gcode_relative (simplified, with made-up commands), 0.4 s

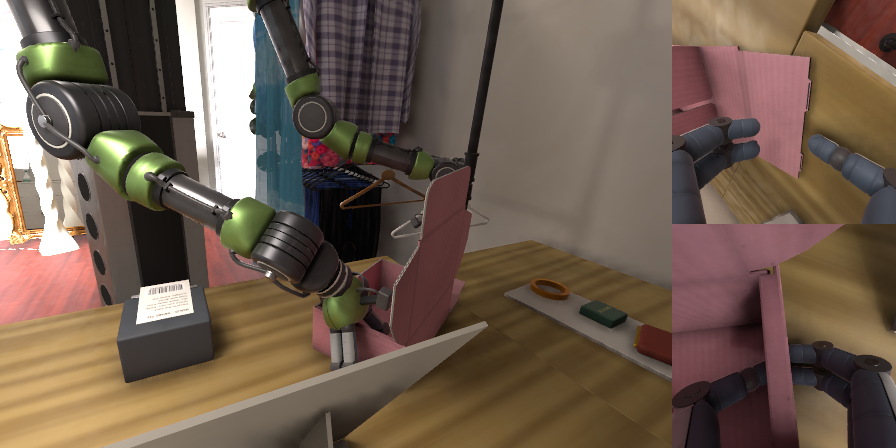R 579 -11 808, 48 0 -88, 1 -100 1, 4, tips 0 -10 128, 12 10 130, -12 11 131. L 526 375 819, 13 -55 -82, 5 83 -55, 42, tips 0 30 130, 12 -29 131, -12 -29 131. Base. Camera 755 -370 1174, -55 77 -32, 80 60 4

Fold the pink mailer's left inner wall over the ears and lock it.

T1 G91 G1 X0.0 Y0.0 Z0.0 A0.0 B0.0 C0.0 S0.0
T2 G91 G1 X0.5 Y-12.2 Z-0.5 A0.0 B0.1 C0.0 S41.8
